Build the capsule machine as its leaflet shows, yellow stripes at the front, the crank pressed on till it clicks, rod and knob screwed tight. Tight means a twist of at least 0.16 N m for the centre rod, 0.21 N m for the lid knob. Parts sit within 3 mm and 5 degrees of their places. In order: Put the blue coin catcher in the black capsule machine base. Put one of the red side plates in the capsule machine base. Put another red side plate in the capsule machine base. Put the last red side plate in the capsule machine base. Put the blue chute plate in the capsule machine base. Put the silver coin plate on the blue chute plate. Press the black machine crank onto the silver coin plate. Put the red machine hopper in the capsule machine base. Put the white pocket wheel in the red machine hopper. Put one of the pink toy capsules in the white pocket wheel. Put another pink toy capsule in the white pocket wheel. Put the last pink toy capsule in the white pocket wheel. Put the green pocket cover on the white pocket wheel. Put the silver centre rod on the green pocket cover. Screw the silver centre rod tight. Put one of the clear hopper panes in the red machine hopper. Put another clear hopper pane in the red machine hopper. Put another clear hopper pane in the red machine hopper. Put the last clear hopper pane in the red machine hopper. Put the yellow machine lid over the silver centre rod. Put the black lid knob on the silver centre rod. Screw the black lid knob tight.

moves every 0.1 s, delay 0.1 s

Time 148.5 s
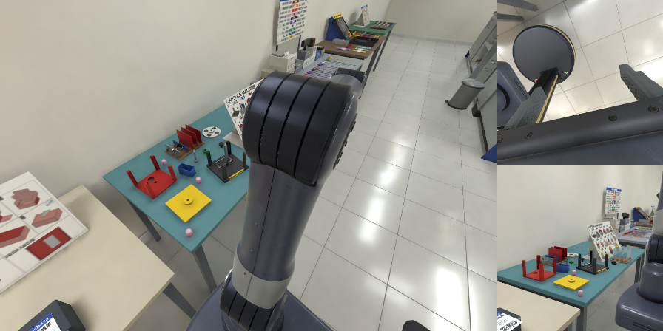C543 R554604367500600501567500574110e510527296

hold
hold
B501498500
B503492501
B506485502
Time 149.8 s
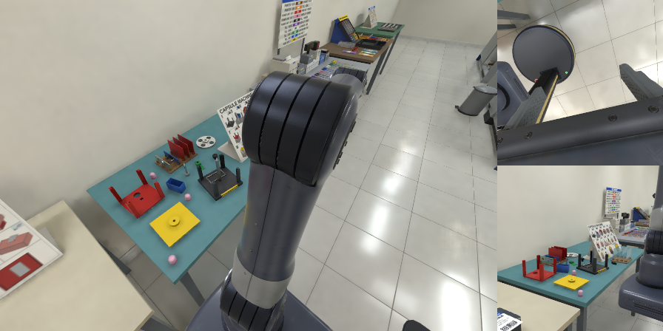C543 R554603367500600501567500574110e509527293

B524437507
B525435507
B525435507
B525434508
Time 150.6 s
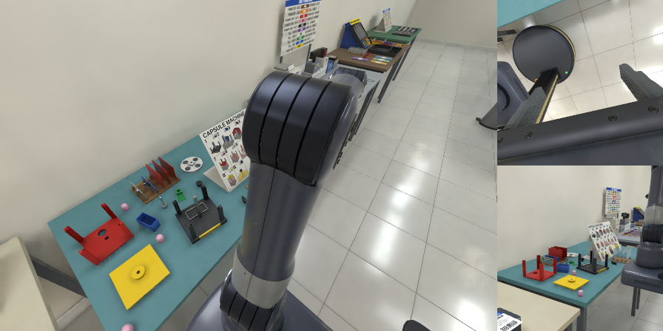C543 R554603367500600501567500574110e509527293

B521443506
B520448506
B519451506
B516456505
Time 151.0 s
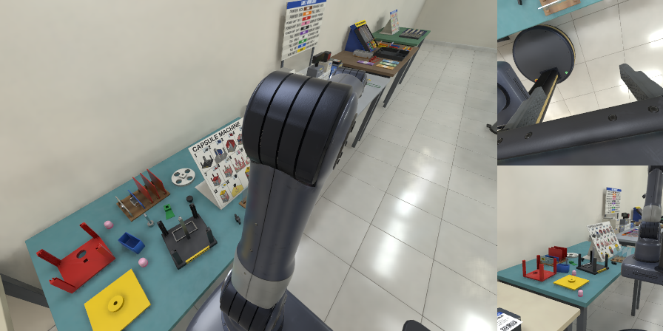C543 R554603367500600501567500574110e510527296

B514462504
B512468503
B510475503
B507481502
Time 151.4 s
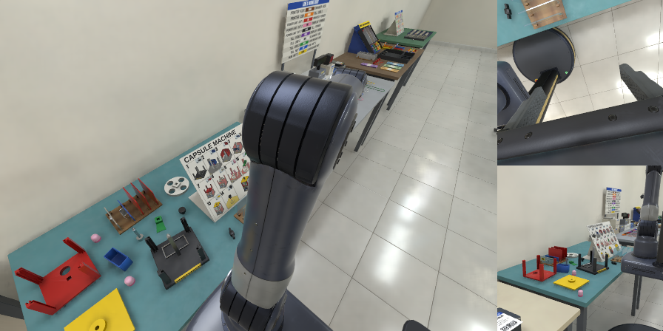C543 R554603366500600501567500574110e510527294

B504488501
hold
hold
hold
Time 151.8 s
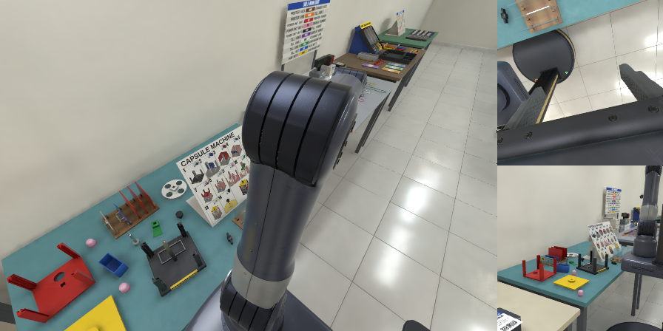C543 R554603366500600501567500574110e510527296

hold
hold
R490503497500497500500
R478506494500494500500
R465509491501490499500
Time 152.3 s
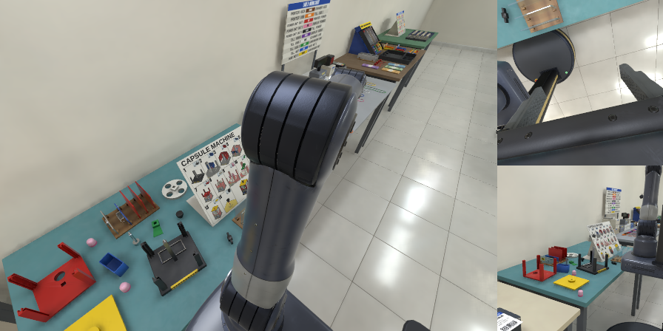C543 R553604366500600501566500575110e509526295

R455513489501487499500
R448515487501484500500
R443517486500483500500
R441517485500483500500
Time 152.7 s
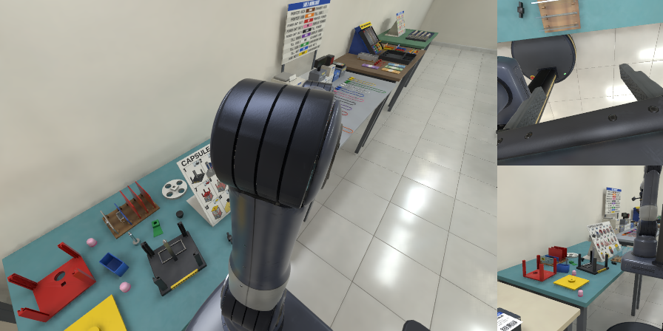C543 R537609363501600502553498585110e503525286

R440518485501482500500
R441518485501482500500
R440518486500482499500
R441517486500482499500
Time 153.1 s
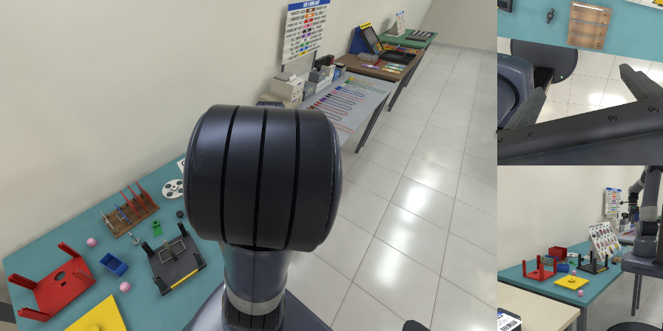C543 R508617356502600503525497597110e500525277

R440518486501482500500
R441518486501483501500
R440518486500482500500
R440517487500482500500
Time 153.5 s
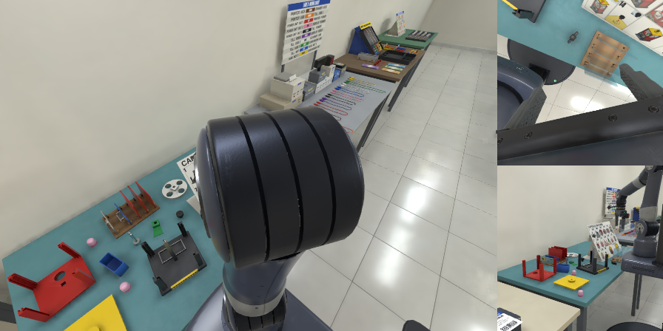C543 R485624350503600504501496600110e501525277

R439518487500482500500
R441518486500483500500
R441517486500483500500
R440517487500482499500
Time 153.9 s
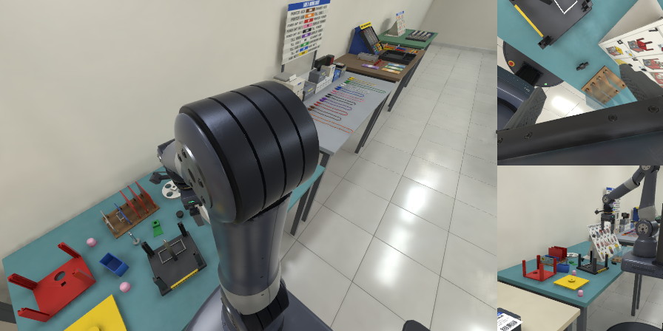C543 R455633343503600506471496596110e495525286

R439518487500482499500
R439518487500482500500
R441519487500483500500
R443524487500484499500
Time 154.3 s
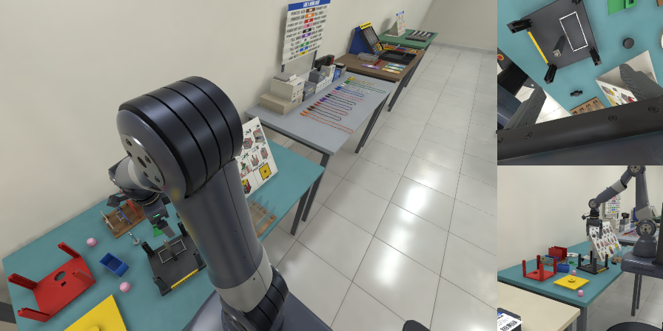C543 R429641337504600507446496584110e479528295

R445531488500484499500
R447535488500484500500
R449537488500485500500
R449537489500485499500
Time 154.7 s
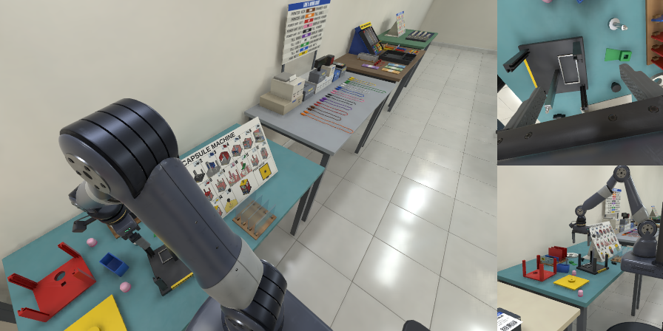C543 R408652332505600508429498571110e458538300

R452536490500486499500
R457532490499487499500
R465526492499490500500
R475519495500493500500
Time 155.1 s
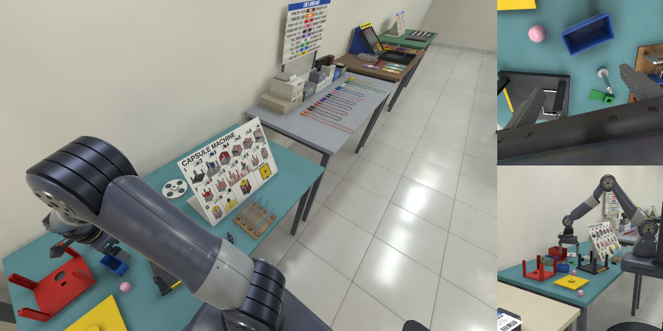C543 R384670326506599509414500551110e439552301

R484512497500495500500
R492506499
hold
hold
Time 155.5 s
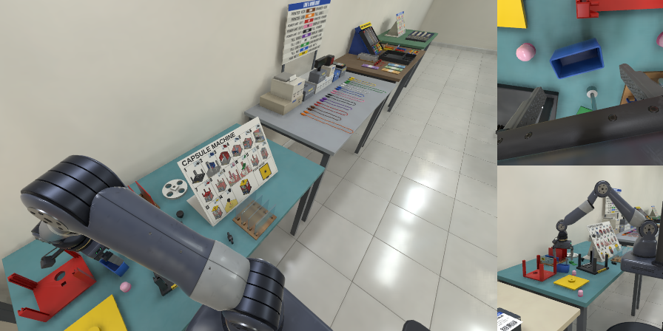C543 R376676325505599509410501544110e432560301

hold
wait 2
R503498501
hold
hold
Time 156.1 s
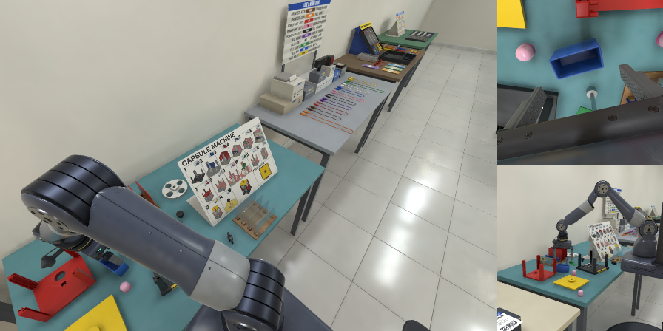C543 R376676325505599509411501545110e432559301

hold
R500507497
R499515494501500501500
R499520495
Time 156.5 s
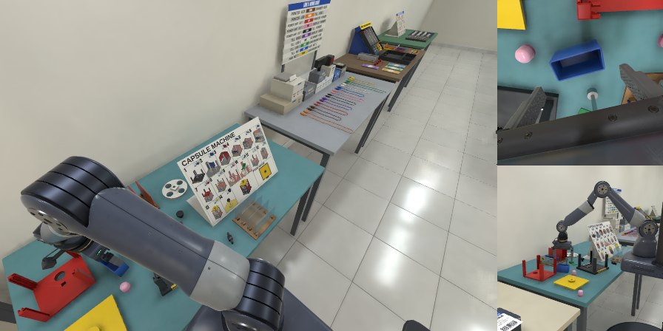C543 R376677325505599509411501545110e431560301

R500521497
R500519500
R500515500
R501511500
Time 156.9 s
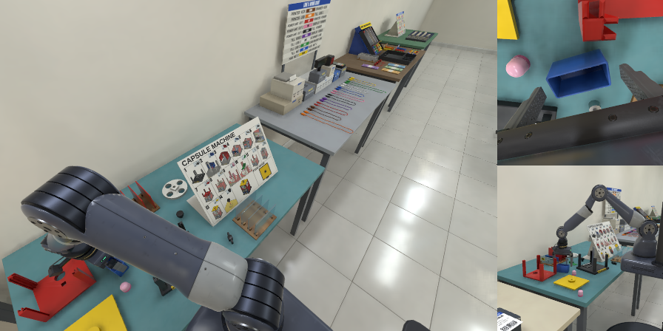C543 R375687323505599510411500545110e428565301

R501507500
hold
hold
R502499500500500500469
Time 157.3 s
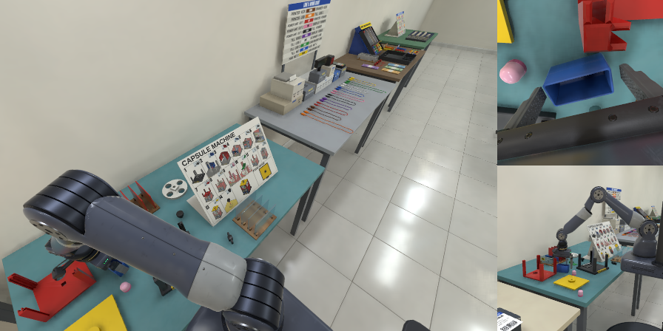C543 R375690323504599510411500545110e426568301

hold
hold
hold
hold
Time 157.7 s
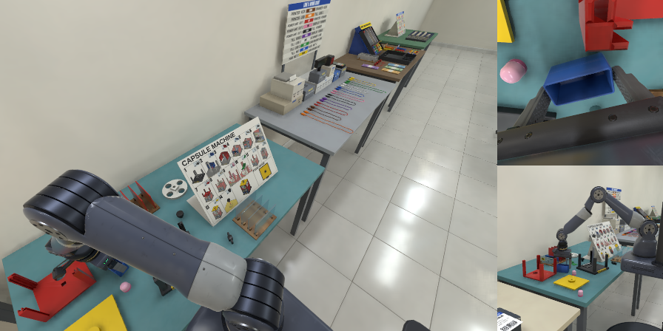C543 R375690323505599510411500545090e426568301

hold
hold
R501499500500500500494
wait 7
R501491501
R502483501500501501500
R505478501500505501500
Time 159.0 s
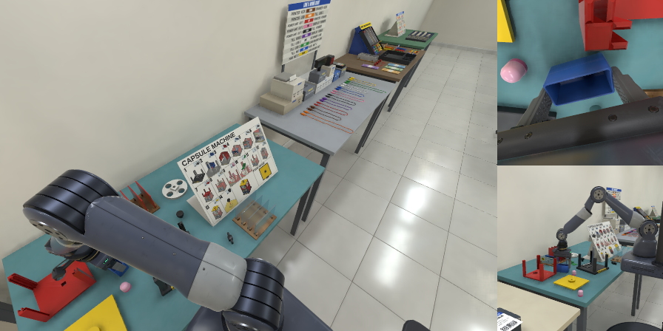C543 R375689323505599510411500545083e427567301

R510477502499510501500
R518472504499519501500
R524467506499526502500
R528462507499531502500
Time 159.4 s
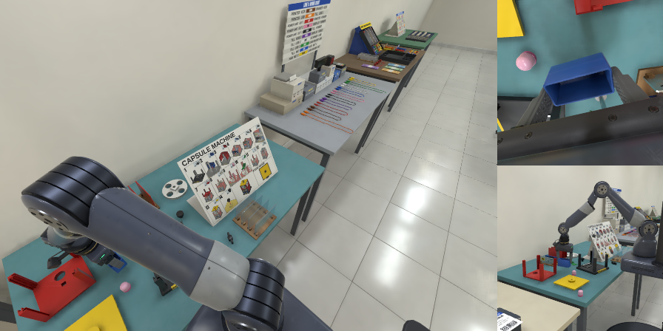C543 R379679324504600508419499559083e433559301

R530461507498533501500
R531462507498534501500
R532463508499536501500
R534470508499538500500
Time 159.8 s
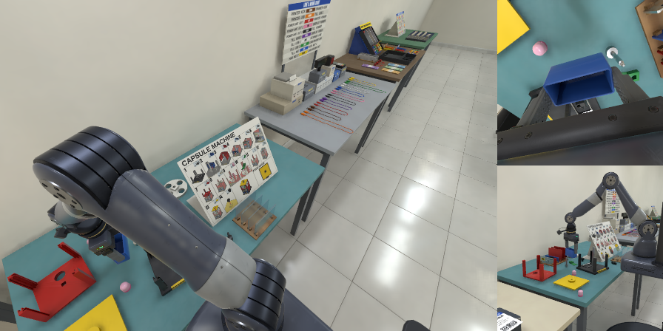C543 R392662327504600504458499591083e447545302

R537477509498542500500
R539488510498544499500
R538498510499544498500
R538507509499544498500
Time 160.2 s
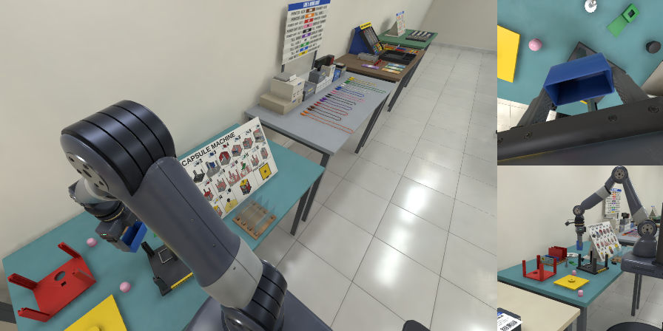C543 R407652331505600498519501598083e460537302

R536514508499541498500
R529522507499532497500
R520527505499522498500
R513523503500515499500
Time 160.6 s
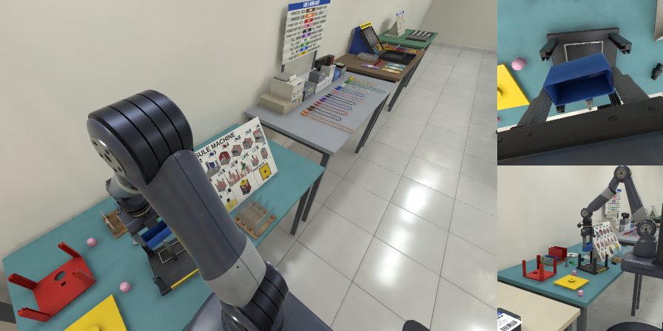C543 R422658334506600493571501570083e464536306

R508515502500509499500
R504507501500504499500
hold
hold
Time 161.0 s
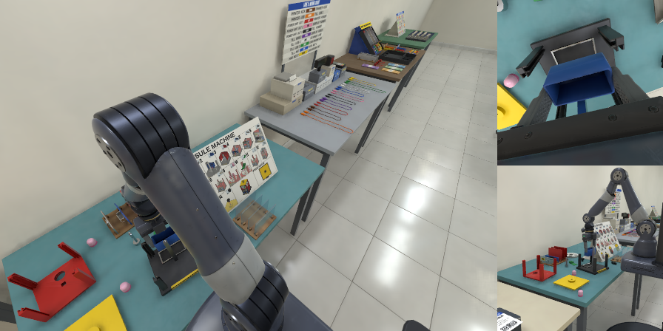C543 R426666335506599491581500558083e462539310

hold
hold
R499504498500500501500
R498509496
R498513496
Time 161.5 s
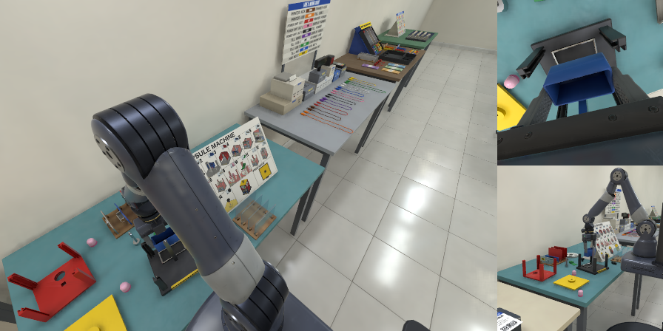C543 R425667335505599491581501558083e461539310

R498515497500501501500
R499519499
R500522500500500500500
R500523500
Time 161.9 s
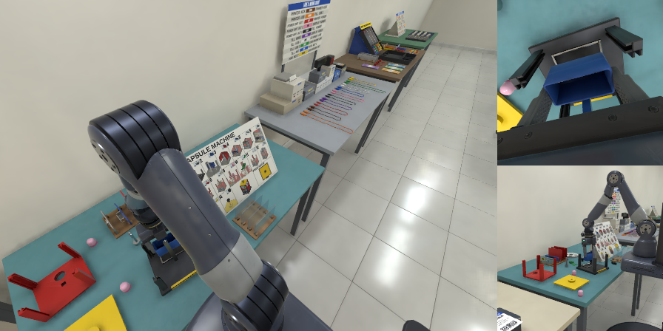C543 R424675334505599491582501557083e457543313

R501521499
R501516500
R501511500
R500508500
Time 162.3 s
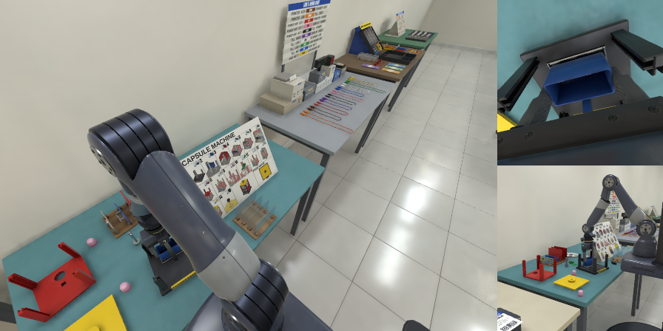C543 R424684334505599491582501557083e451548317

R500507500
hold
hold
R501499500500500500500
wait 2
